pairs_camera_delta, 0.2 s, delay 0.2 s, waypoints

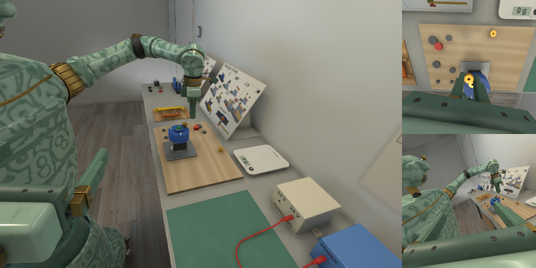R -197 29 242, -11 -49 87, 98 9 18, 110. L -34 -81 734, -4 83 55, 12 55 -83, 21. Camera 1322, 5 -83 -55

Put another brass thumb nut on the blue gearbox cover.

R: position x=+0 y=+0 z=-1 rotation rx=+0.0 ry=+0.1 rz=+0.0 | L: position x=-16 y=+8 z=-31 rotation rx=+0.8 ry=-14.4 rz=-9.5 grip=-11
